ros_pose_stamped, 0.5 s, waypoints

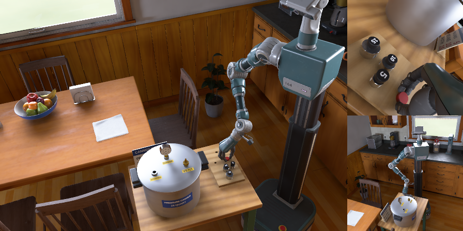R 261 -235 732, 0 -1 -100, 94 -34 0, 18, tips 15 27 125, 24 59 126, 6 61 125, -10 40 65, -21 39 59. Base. Camera 1223 570 2089, -47 -62 -63, -75 66 -9
pose: {position: {x: 0.2614, y: -0.2348, z: 0.7315}, orientation: {x: 0.820, y: 0.573, z: -0.006, w: 0.004}}
gripper: {position: 0.0180}
thumb: {thumb_x: 0.0149, thumb_y: 0.0270, thumb_z: 0.1247}
index: {index_x: 0.0237, index_y: 0.0587, index_z: 0.1258}
middle: {middle_x: 0.0059, middle_y: 0.0615, middle_z: 0.1252}
ring: {ring_x: -0.0099, ring_y: 0.0402, ring_z: 0.0651}
little: {little_x: -0.0212, little_y: 0.0392, little_z: 0.0587}
base: {forward: 0.0000, left: 0.0000, turn_left: 0.000}

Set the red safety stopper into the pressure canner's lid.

pose: {position: {x: 0.2805, y: -0.2316, z: 0.7905}, orientation: {x: 0.813, y: 0.572, z: 0.060, w: 0.089}}
gripper: {position: 0.0030}
thumb: {thumb_x: 0.0181, thumb_y: 0.0594, thumb_z: 0.1123}
index: {index_x: 0.0208, index_y: 0.0432, index_z: 0.1187}
middle: {middle_x: 0.0055, middle_y: 0.0460, middle_z: 0.1182}
ring: {ring_x: -0.0098, ring_y: 0.0400, ring_z: 0.0593}
little: {little_x: -0.0199, little_y: 0.0393, little_z: 0.0545}
base: {forward: 0.0000, left: -0.0001, turn_left: -0.001}
